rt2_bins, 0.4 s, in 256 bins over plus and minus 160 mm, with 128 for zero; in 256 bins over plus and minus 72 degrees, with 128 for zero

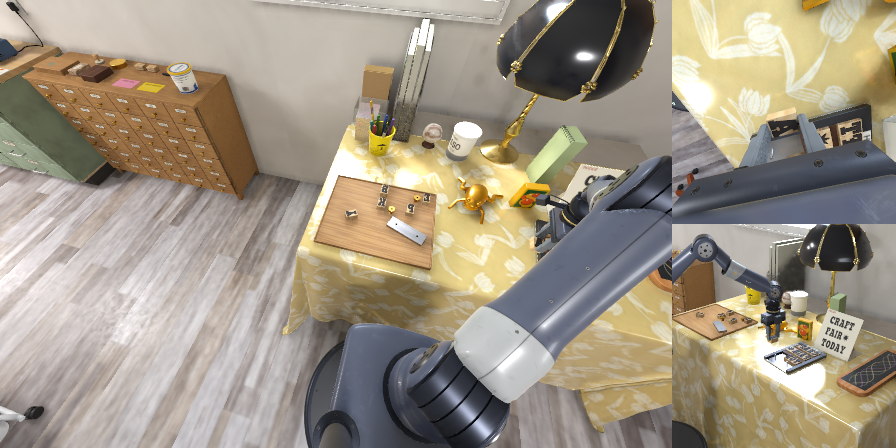R 541 -326 85, 1 1 -100, 99 -12 1, 41. Base. Camera 10 171 751, 54 15 -83, 26 -96 0

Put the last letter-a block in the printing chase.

0 116 69 128 128 128 128 174 128 128 128
